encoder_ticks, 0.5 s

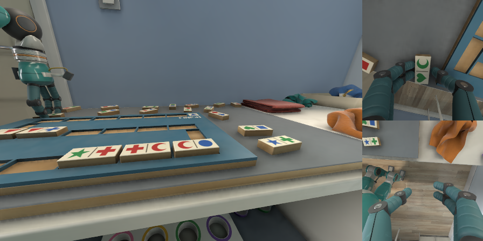R joints 126 120 -65 125 -60 107 -73, 335 -388 217, -1 0 -100, 37 -93 0, 44, tips 0 -31 146, 12 30 146, -12 30 147. L joints 116 99 -93 93 -78 78 -130, 509 464 34, -1 1 -100, -86 -52 0, 32, tips 0 26 146, 12 -24 147, -12 -24 147. Torso joints 320. Base. Head 6 17. Camera 180 9 126, 95 10 -30, 10 -99 0
3484,3417,1303,3469,1369,3264,1222,44,0,-31,146,12,30,146,-12,30,147,3363,3170,988,3111,1164,2932,566,32,0,26,146,12,-24,147,-12,-24,147,320,0,0,2048,2113,2244

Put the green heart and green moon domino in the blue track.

3484,3417,1303,3469,1369,3264,1222,44,0,-31,146,12,30,146,-12,30,147,3373,3174,997,3112,1166,2952,568,11,0,14,143,12,-14,145,-12,-14,145,320,0,0,2048,2112,2244
